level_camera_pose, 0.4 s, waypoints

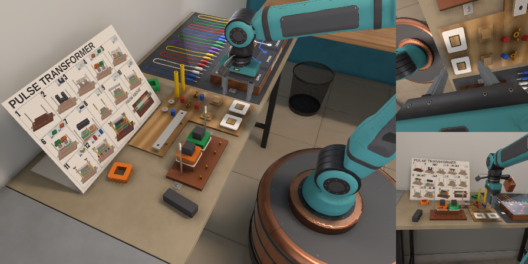R 121 640 818, 1 100 1, -91 0 41, 69. Camera 726, 0 70 71, 100 0 0
R530660455501600501409500541069

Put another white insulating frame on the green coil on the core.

R535671461500600500409500541069
